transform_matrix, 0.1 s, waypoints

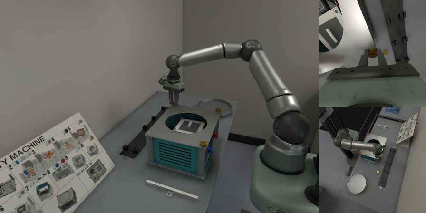R 576 -147 190, 1 1 -100, 96 -28 0, 25. Base. Camera 182 789 671, 41 -80 -44, -90 -44 -5
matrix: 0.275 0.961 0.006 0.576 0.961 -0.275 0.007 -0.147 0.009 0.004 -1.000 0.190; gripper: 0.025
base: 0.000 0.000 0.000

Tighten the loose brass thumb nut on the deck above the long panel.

matrix: 0.922 0.386 0.000 0.574 0.386 -0.922 0.002 -0.148 0.001 -0.002 -1.000 0.190; gripper: 0.000
